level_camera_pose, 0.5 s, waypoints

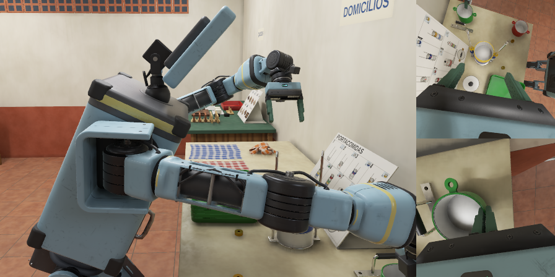R 481 531 621, 21 98 2, 12 0 -99, 4. L 256 208 1060, 4 85 -53, -100 0 -7, 90. Base. Camera 580, 0 25 97, 100 0 0
R620633405521598502512500401004 L564552515504585447400500493090 B500500500

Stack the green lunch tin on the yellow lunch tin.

R614611408520598503512500401000
